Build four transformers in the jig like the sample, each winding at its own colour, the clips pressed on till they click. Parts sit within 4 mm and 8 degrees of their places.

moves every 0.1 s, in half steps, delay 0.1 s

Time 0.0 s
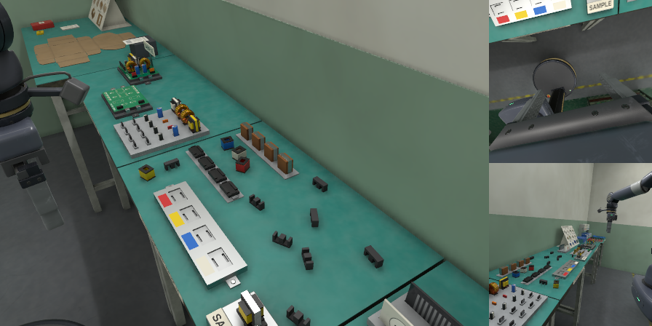C535 R430584345500600500559500419110e352502367

hold
B503498499
B511493497
B521487494
B531480492
B539475490
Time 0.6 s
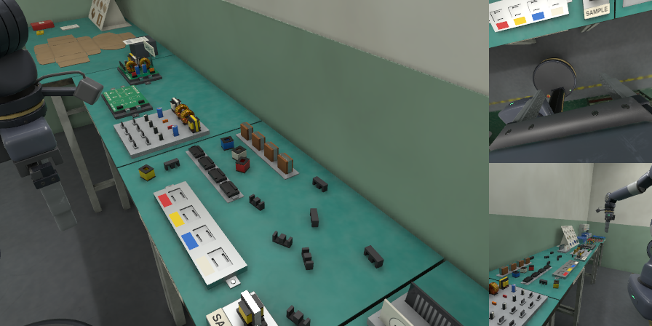C535 R439583344500600500557500418110e362501367

B545471488
B550468486
B553466485
B553466485
B550468486
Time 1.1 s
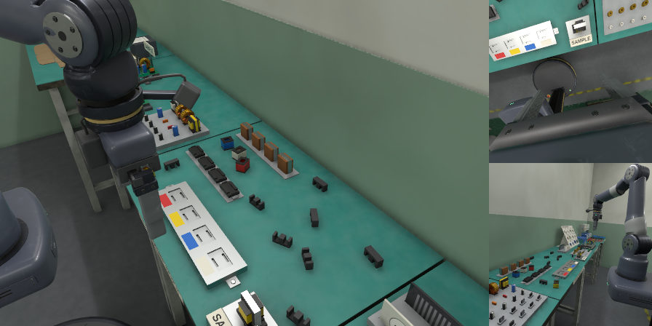C535 R472584339500600500553500415110e395502366

B546470487
B540473489
B533478491
B524485493
B514492496
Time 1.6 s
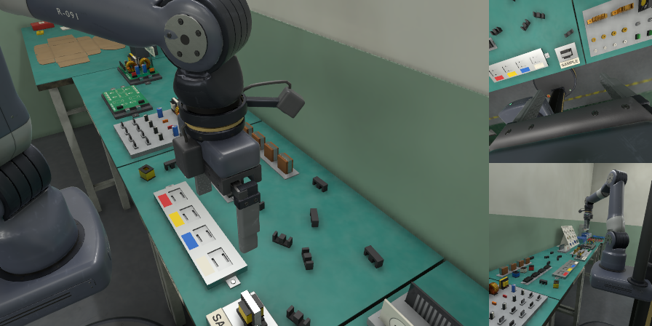C535 R495584334499600500549501413110e419502364

hold
hold
hold
hold
R499506512500500500460
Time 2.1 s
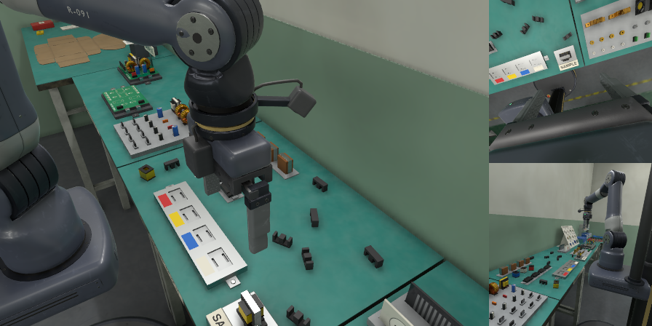C535 R496584334500600500549500413110e420502364

R493512528500498500460
R489522552500494500460
R486532570500488500460
R482538585500482500460
R480540591500476500466
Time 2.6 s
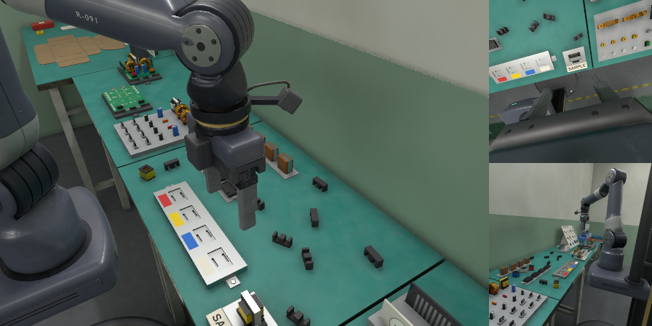C535 R493591350499600500557500418071e416501368

R481542593502472499500
R482544594502468499500
R481542593500466500500
R480540591500466500500
R483540587503464501500
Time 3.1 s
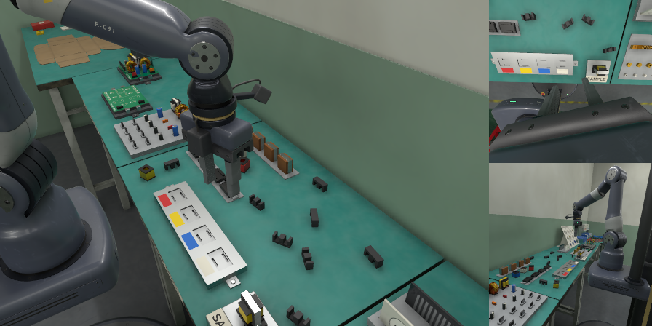C535 R488601373500600499577500436046e415500371

R483540587503464501500
R483538583502464499500
R482536581502464499500
R484538580500464500500
R486536579500464500500
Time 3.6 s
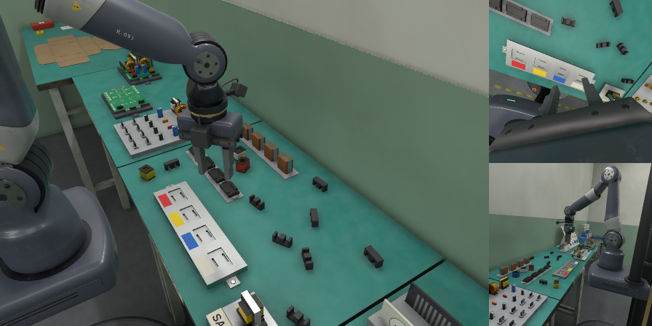C535 R483613398500600499595500469046e420501378

R484536580503464501500
R483536578503464501500
R484536580500464500500
R484536580500464500500
R484536580502464499500
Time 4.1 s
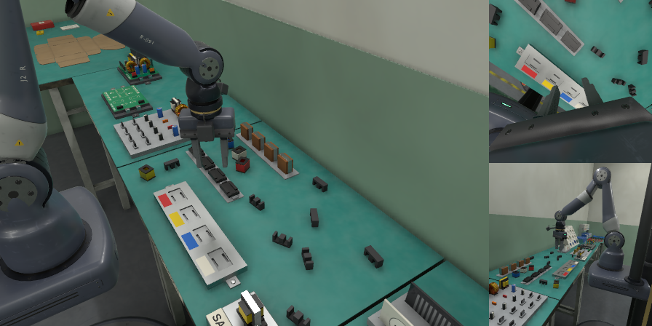C535 R478624421500600499600500503046e428505389

R484536580502466499500
R482538585503466501500
R481540588503464501500
R482540590502466499500
R480542591502468499500
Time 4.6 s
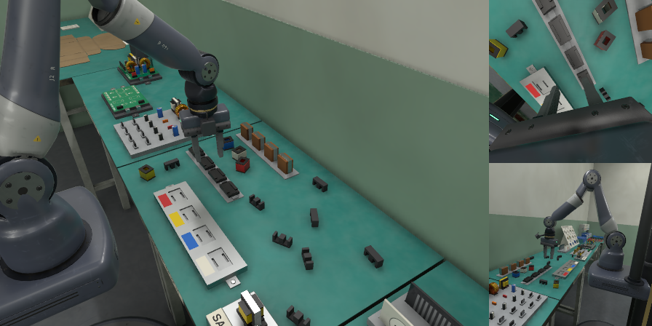C535 R473635445500600500593500536046e434512405

R481540584500474500500
R484534576500480500500
R489524556
R493514532503496501500
R497506512
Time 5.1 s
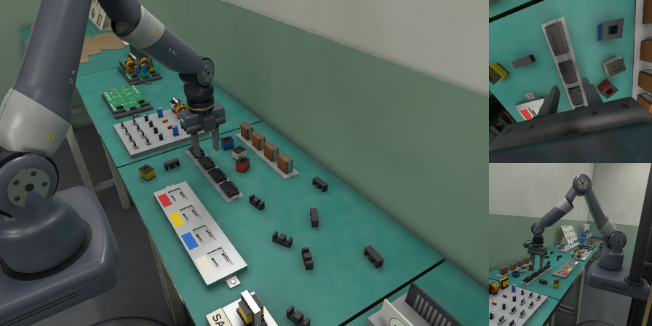C535 R470643463500600499586500550046e436521419

R499500503
hold
hold
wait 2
R498498496
R500496496
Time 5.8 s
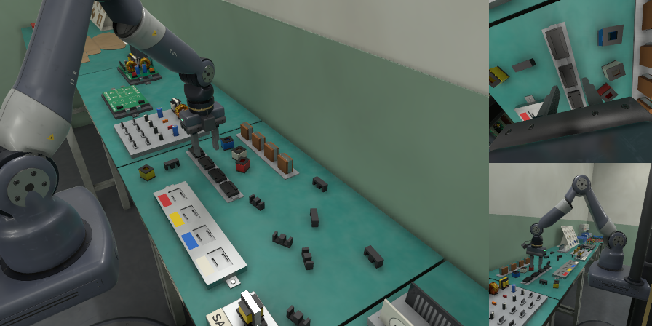C535 R469644464500600500586500551046e437521419

hold
hold
hold
R496508500
R492520502
R492530502499502498500
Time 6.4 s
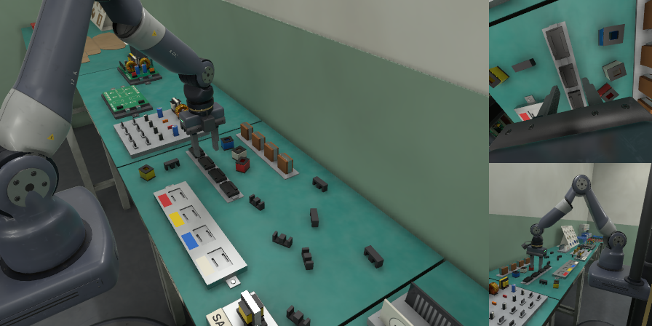C535 R469645464500600500586500551046e437522420

R494534501
R497530499500502500500
R499522498
R499514498
R499508498
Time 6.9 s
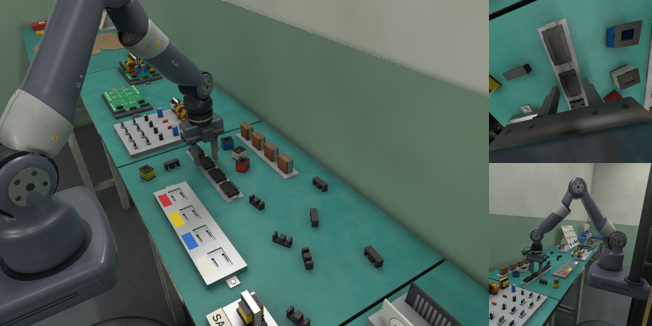C535 R468653464500600499587500549046e439526424

R499504498
hold
hold
R499498498500500500460
R499498498500500500460
R501498497500500500460
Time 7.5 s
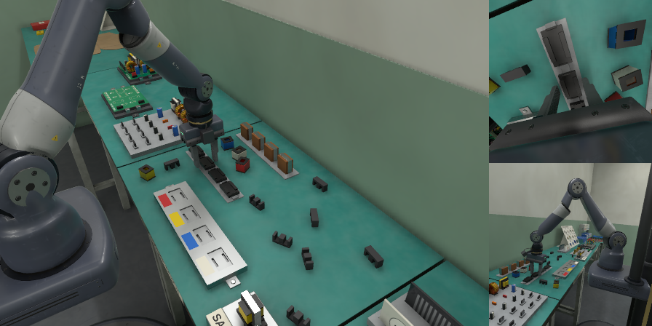C535 R468654464500600499587500549038e439526424

R501498497500500500467
hold
hold
R499492498
R499482498
R495474485501500502500
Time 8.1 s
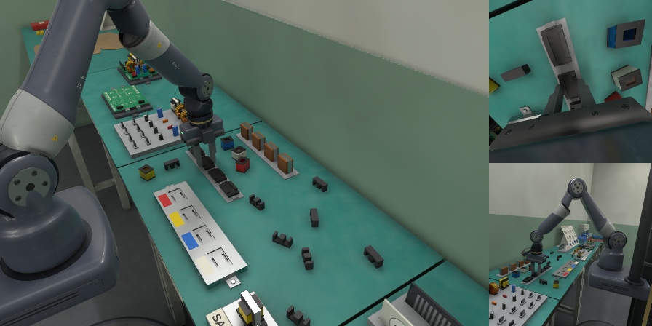C535 R468652464500600499587500549031e438525423

R487468462500500504500
R478472438502500508500
R471488419501500511500
R469502413501500511500
R471506419500500509500
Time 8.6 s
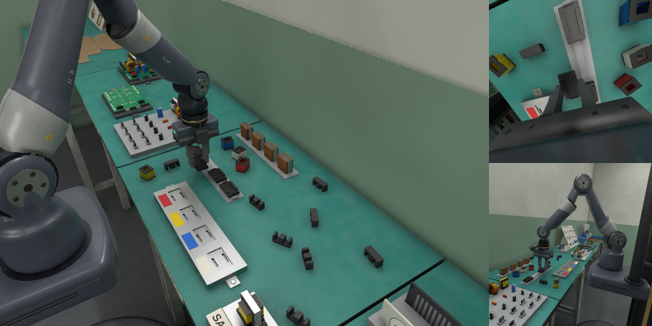C535 R463647449494600500587505549031e437517413

R479506435
R487504458499500503500
R492500477
hold
hold
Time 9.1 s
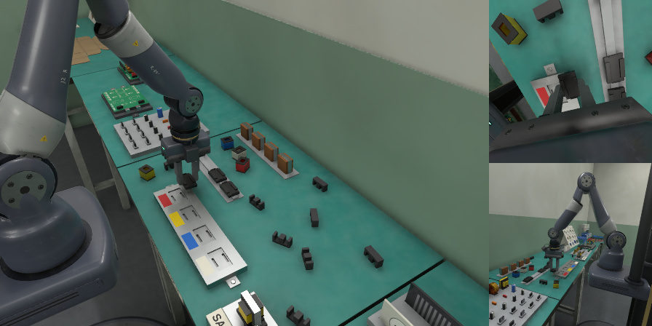C535 R458648437490600500587509549031e437515408

hold
hold
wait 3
R489500481
R479502464
R475504461
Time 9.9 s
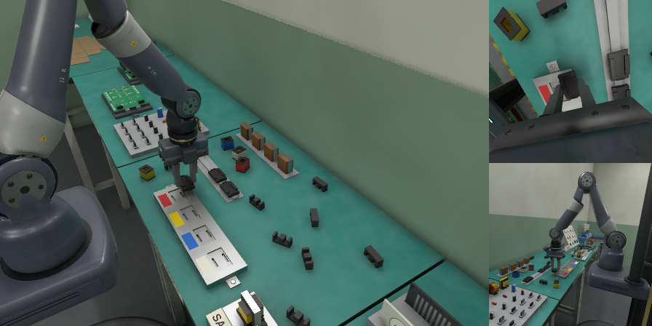C535 R456649433490600500587509549031e436514407

R478504466
R485506478
R492508488
R497508495
R501506497
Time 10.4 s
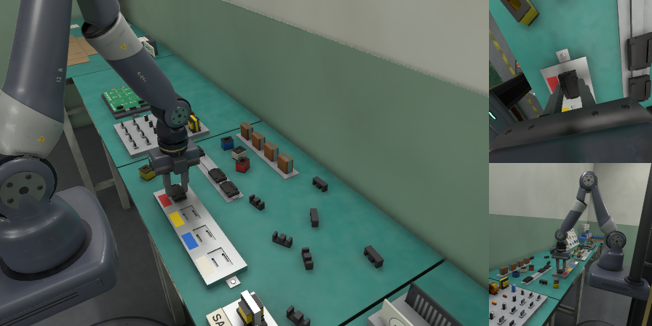C535 R452650428490600500587509549031e436513406

R504504498
R505502497
R503502497499500489500
R501504497500500480500
R499506498501500484500
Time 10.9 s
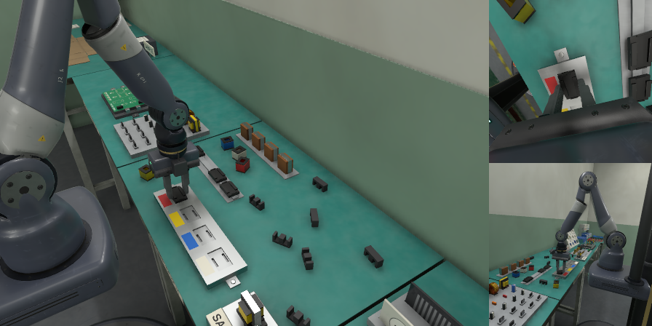C535 R453652428495600499587504549031e436514407

R499504498
R499502498
hold
hold
R499502498500500500510
hold
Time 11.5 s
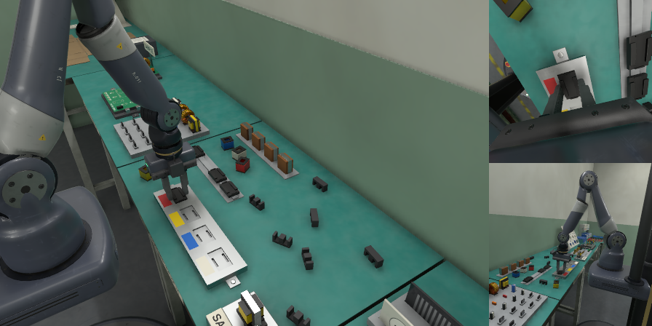C535 R453652428500600500587500549036e435514408

hold
hold
R500492500
R500480500
R501466506
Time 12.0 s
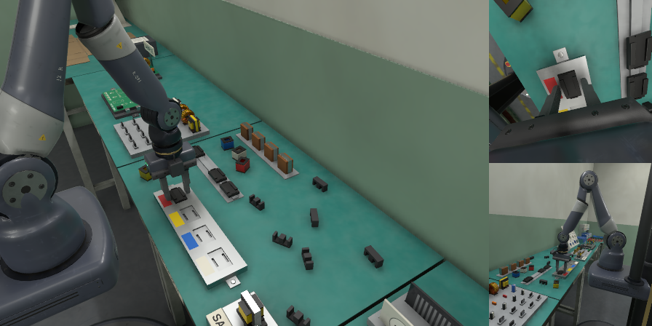C535 R453651428500600500587500549041e433512406

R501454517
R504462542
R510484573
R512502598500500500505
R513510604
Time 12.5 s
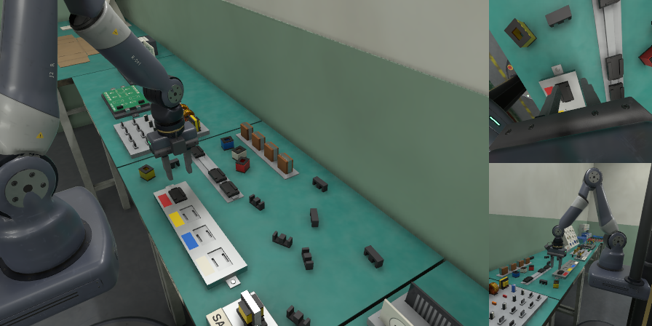C535 R455644443500600500587500549042e429512409

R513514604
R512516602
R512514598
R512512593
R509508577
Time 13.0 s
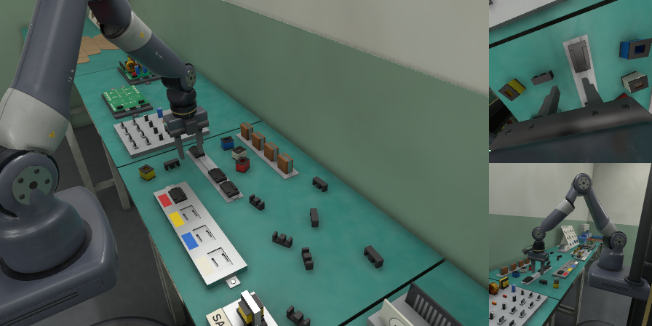C535 R459648472500600499587500549046e432524426

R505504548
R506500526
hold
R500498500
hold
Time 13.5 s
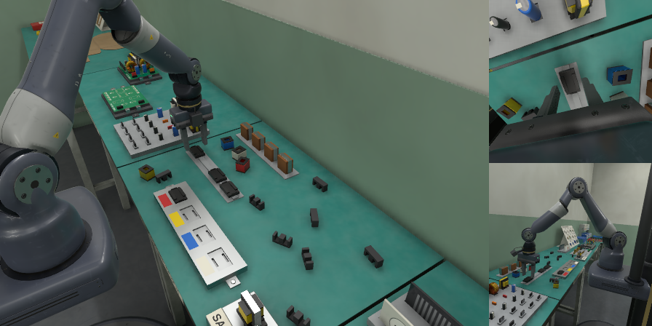C535 R460649480500600500587500549046e433527430

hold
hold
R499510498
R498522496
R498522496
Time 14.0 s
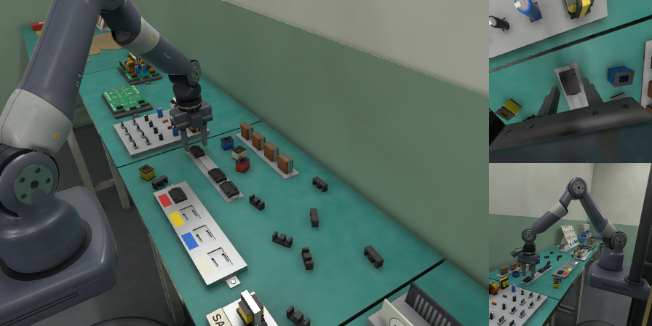C535 R459652479500600500587500549046e433529431

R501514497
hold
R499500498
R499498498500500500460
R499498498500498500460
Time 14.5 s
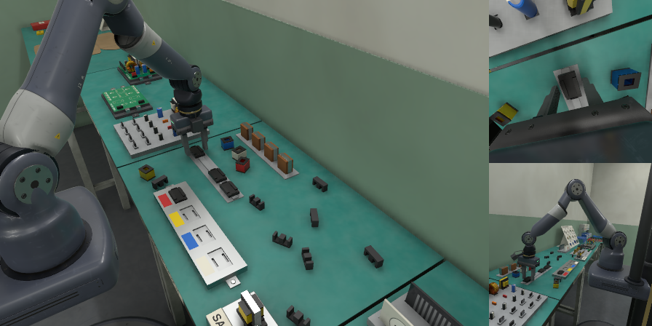C535 R459654480500600500587500549042e434530432

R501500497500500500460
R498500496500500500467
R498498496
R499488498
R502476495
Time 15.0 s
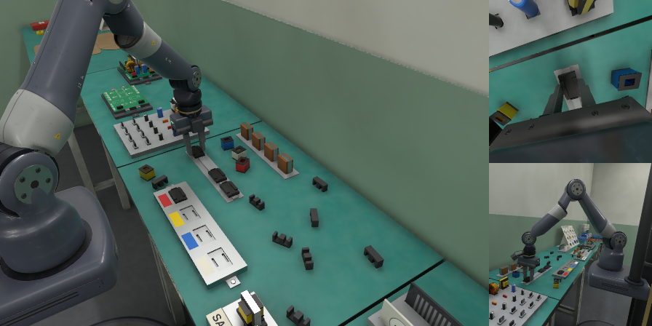C535 R459653479500600500587500550031e433529431

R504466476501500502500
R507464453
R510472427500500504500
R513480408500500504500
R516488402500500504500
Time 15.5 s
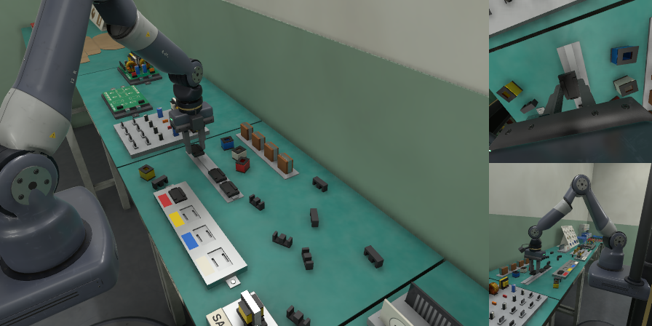C535 R462645465497600500587502550031e434520420

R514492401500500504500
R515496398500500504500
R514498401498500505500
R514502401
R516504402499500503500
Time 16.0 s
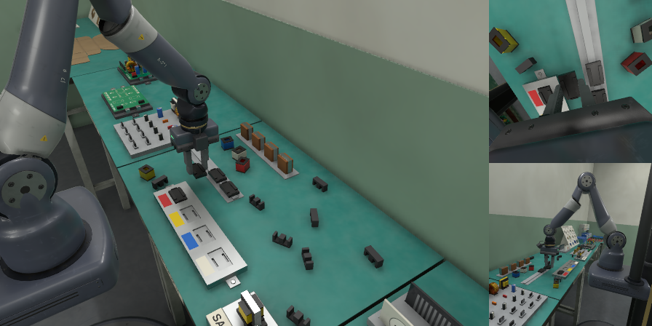C535 R465645438493600500587506550031e437514406

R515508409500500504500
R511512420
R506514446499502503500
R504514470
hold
